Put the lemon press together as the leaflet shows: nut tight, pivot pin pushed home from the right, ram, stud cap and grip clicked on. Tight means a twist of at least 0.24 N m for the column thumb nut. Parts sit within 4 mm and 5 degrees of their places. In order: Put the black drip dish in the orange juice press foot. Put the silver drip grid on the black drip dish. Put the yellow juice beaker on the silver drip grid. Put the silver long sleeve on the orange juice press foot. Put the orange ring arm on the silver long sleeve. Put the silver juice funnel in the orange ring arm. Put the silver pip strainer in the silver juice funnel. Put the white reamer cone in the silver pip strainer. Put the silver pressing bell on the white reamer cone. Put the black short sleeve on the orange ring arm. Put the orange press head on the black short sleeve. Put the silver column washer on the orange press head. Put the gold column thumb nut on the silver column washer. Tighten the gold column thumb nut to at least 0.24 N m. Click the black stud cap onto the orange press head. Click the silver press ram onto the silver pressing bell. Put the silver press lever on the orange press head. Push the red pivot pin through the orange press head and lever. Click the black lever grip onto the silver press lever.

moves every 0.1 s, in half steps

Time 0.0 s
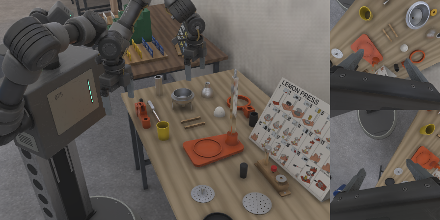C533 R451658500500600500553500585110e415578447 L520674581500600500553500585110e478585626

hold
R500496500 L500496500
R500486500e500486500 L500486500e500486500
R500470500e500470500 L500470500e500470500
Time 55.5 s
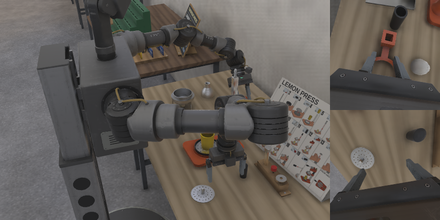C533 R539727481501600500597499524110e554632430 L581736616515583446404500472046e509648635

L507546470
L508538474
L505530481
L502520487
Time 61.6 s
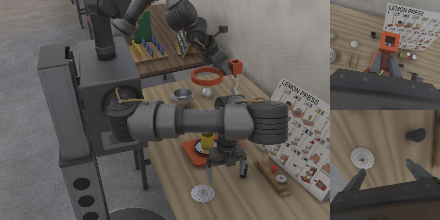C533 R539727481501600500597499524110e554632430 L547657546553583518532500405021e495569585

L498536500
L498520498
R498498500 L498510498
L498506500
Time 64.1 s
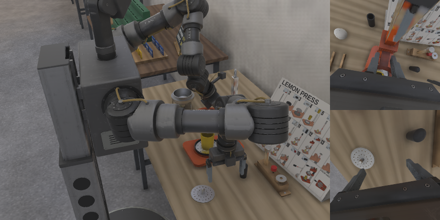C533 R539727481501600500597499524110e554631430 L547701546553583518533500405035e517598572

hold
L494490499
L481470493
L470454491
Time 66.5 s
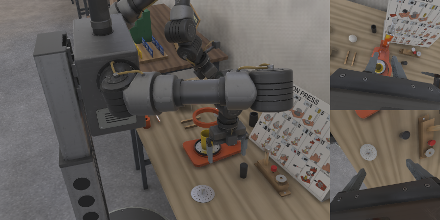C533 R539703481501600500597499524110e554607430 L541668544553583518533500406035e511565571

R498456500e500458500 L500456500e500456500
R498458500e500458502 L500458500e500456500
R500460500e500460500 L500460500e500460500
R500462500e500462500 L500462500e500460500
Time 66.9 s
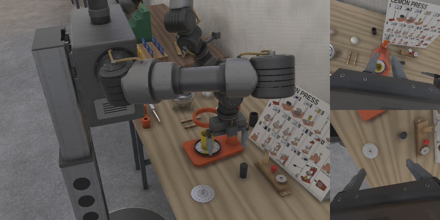C533 R539695481501600500597499524110e554598430 L541659544553583518533500406035e511556571

R500462500e500462500 L498462500e502462500
R500458500e500458500 L498458500e500458500
R500460500e500460500 L500460500e500460500
R500458500e500458500 L500458500e500458502
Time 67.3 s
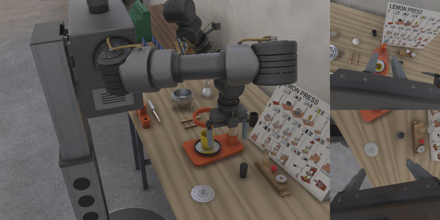C533 R539686481501600500597499524110e554590430 L541650544553583518533500406035e511548571

R500458500e500460500 L500458500e500458502
R500458500e500458500 L500458502e500458500
R498460500e500460502 L500460502e500458500
R500458500e500458502 L500460500e500458500
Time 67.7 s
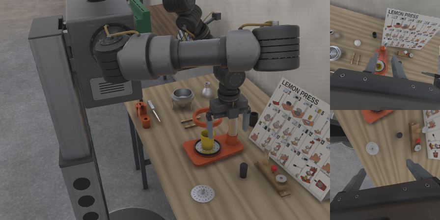C533 R539677481501600500597499524110e554581430 L541642544553583518533500406035e511539571

R500458500e500460500 L500458500e500460500
R500458500e500458500 L498458500e500458500
R498460500e500460502 L498460500e502460500
R500466500e502466502 L500466500e504464497
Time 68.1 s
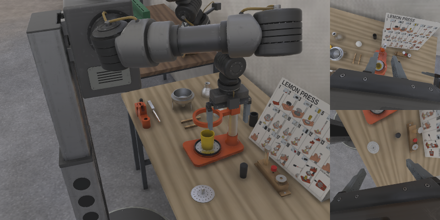C533 R539669481501600500597499524110e554572430 L541633544553583518533500406035e511531571

R500476500e502474502 L500476500e505472495
R500486500 L500486500e504484497
hold
hold
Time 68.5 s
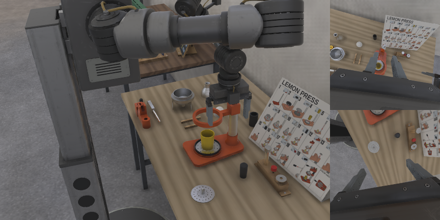C533 R539666481501600500597499524110e554569430 L541630544553583518533500406035e512527570

hold
hold
R494514501500504500460 L496508511498500502540
R488532500500508500460 L490522524496498503540
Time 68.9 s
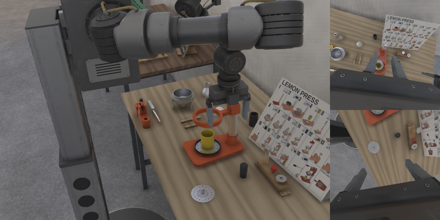C533 R538668481501600500597499522098e555570430 L540631545552584518533500406036e512527571

R480562500500516500460 L482542546493494507540
R473586499500522500460 L477558563490490510540
R467602498500526500460 L470570574490488512540
R465604498500526500474 L467574579490488512539
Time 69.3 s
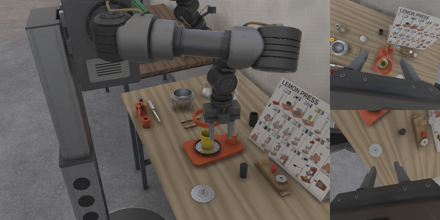C533 R532686481500600500600500507041e555585433 L535643558545588515540496408093e517535583

R461608497500526500500e490594512 L465574579490488512500e520562590
R461606497502526500500e485592509 L467572577490488512500e513562597
R463606498502528500500 L467572577490488514500e502578615
R463608496500528500500 L465576579490488514500e491594632
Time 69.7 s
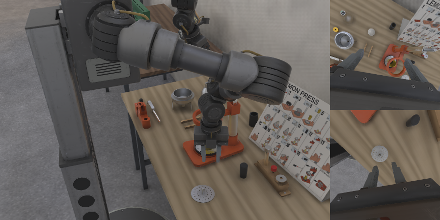C533 R524709480500600500599500487036e552605435 L528659574535593512548493412110e520550604

R465602498500526500500 L467574579490488514500e472602641
R467596498502524500500 L468574581490486514500e454602640
R475570498502518498500 L468572581490486514500e439592629
R483544497500512498500 L467572579492486512500e424592621
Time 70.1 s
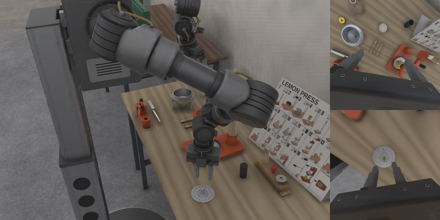C533 R518726480500600500596500472036e546621435 L522675591525597508557493418110e511571633

R492520499 L465572577492488512500
L465574579492488514500
L467574579492486514500
L469572577492486514500e417554561
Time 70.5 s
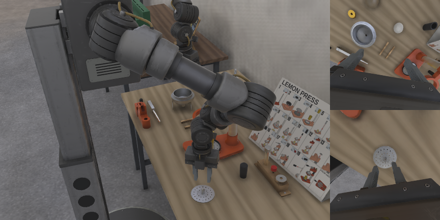C533 R518728480501600500596499470036e545623435 L515691608514599505565494424110e494585652

L469570577494488513500e420552553
L467570577494488513500
R498500500 L469568575494486513500
L469564568494488513500
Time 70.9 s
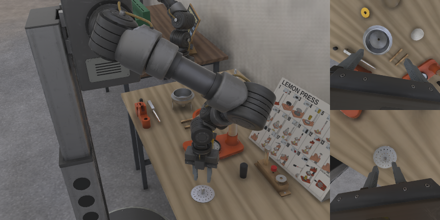C533 R517728480501600500596499470036e545623435 L508705624504600501572498431110e479595661

L478548551495492509500
L487528533499494504500
L495512515500496502500
hold
